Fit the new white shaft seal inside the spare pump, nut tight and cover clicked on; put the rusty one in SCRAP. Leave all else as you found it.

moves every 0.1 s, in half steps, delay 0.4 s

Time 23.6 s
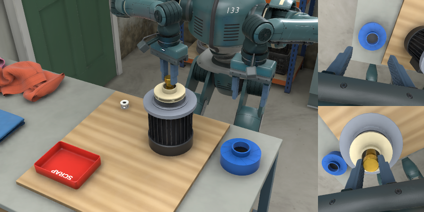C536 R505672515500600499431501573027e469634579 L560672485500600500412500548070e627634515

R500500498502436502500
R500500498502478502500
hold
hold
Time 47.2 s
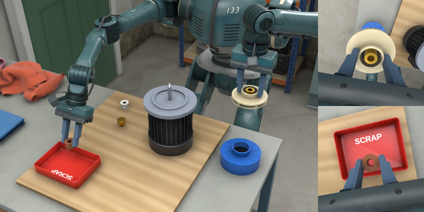C536 R425713493478589461412500548031e451663589 L560665485500600500412500548047e625632516

R499514494
R498530489
R498544489
R499548496
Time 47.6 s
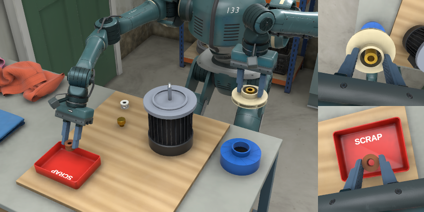C536 R425714493478589461413500548031e452663588 L560665485500600500412500548047e625632516

R500542500
R500534500
R500526500
R500520500
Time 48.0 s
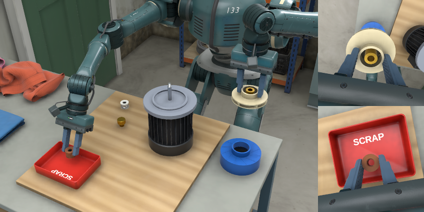C536 R424720491478589461413500548031e454666586 L560665485500600500412500548047e625632516

hold
R500502500498500500500
hold
hold
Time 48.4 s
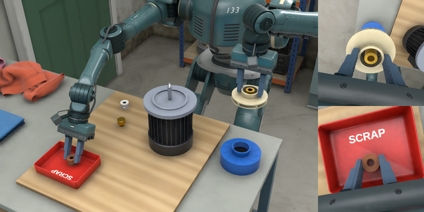C536 R424729491478589461413500548031e456670585 L560665485500600500412500548047e625632516

R498510498502500500520
hold
R500508500
R500496502
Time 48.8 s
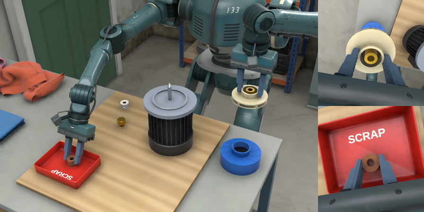C536 R424729491478589460412500548031e456671585 L560665485500600500412500548047e625632516

R503478505
R506458511
R513438527502500498500
R522430547505500497500
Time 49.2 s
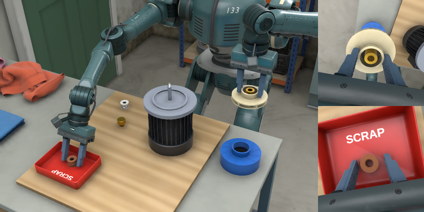C536 R424730491478589461413500548050e457671584 L560666485500600500412500548047e625632516

R531450571509500494500
R540480591514500492500
R544498600516500491500
R546504602518500491500
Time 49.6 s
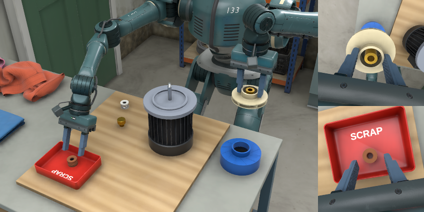C536 R426720495478590461412500548051e451667589 L560665485500600500412500548047e625632516

R546506600518500491500
R546506600518500489500
R544506602518500489500e477492559
R544504600516500491500e479492557
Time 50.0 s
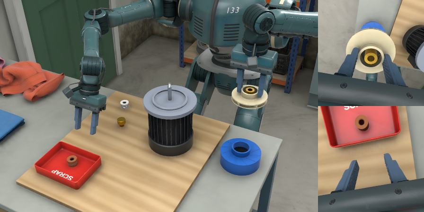C536 R435715514483594470412500548051e440662604 L560665485500600500412500548047e625632516

R546506602516500491500e481496557
R546508600518500489500e486500554
R545510594518500489500e489502549
R543512586516500491500e492504543
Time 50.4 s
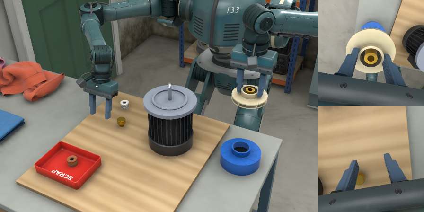C536 R444716533489597480412500548051e434661617 L560665485500600500412500548047e625632516

R535512572514500492500e494504533
R528512554511500494500e495502526
R520510536
R512506521504500499500
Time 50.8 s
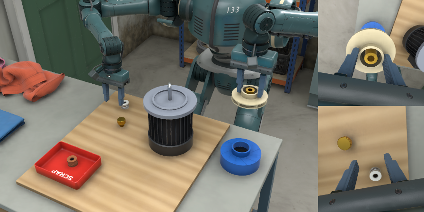C536 R454717554495600492412500548051e431660630 L560665485500600500412500548047e625632516

R506502509502500498500
hold
R500500500
hold
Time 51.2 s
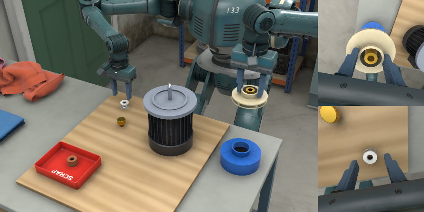C536 R461720567499600499412500548051e431661636 L560665485500600500412500548047e625632516

R500504500
R500516498
R503530494500500500497
R503540496
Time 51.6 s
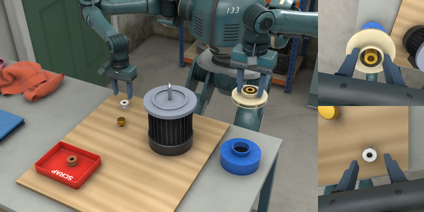C536 R461720568500600500412500548051e431661636 L560665485500600500412500548047e625632516

R500542498500500500496
R500534500
R502524500500500500460
R500512500500500500460
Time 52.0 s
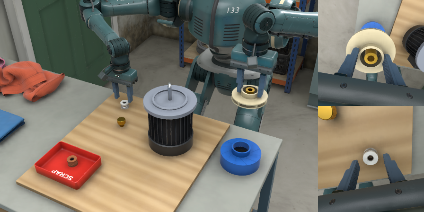C536 R462725567500600500412500548048e431662635 L560665485500600500412500548047e625632516

R500506500500500500465
hold
hold
hold
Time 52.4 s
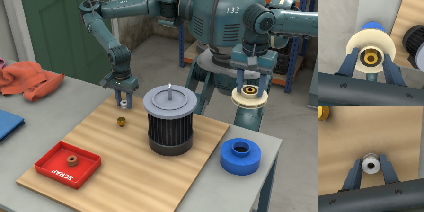C536 R462732567500600500412500548032e431665634 L560665485500600500412500548047e625632516

hold
R500480500
R503452496
R511424484
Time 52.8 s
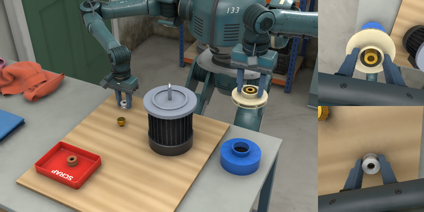C536 R462732567500600500412500548031e431665634 L560665485500600500412500548047e625632516

R524406472
R531400463e507460454
R535402458e513454443
R537406454e518454438
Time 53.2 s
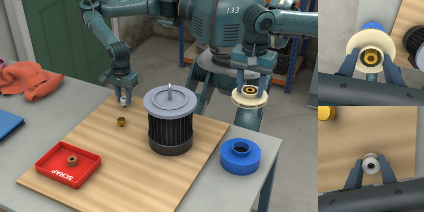C536 R462725567500600500413500549031e431664635 L560665485500600500412500548047e625632516

R540410449
R545414446
R550420442
R553426437
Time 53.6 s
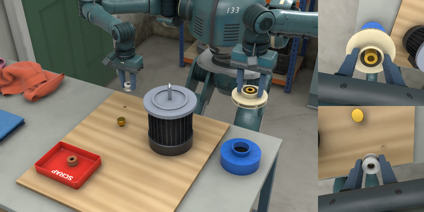C536 R469703558500600500412500548031e432655625 L560666485500600500412500548047e625632516

R556432431
R558438430e562446432
R561446428e571440436
R561458424e578458435
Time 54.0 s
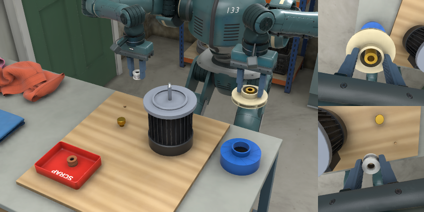C536 R479684546500600500412500548031e439646609 L560665485500600500412500548047e625632516

R561474426e577478437
R553486437
R542496449498500502500
R527502464
